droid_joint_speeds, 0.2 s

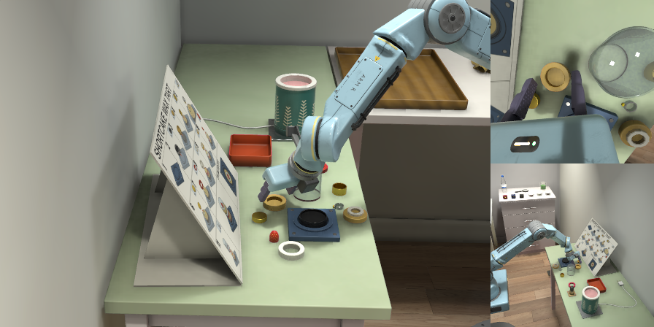R joints -10 56 16 82 137 -65 139, 682 115 35, 28 -47 -84, -86 -50 0, 58. Torso joints 490. Camera 753 1462 782, 1 -89 -46, -100 -2 1

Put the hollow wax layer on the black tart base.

[0.00, 0.10, -0.03, -0.06, -0.05, 0.06, -0.01, 0.19, 0.000]
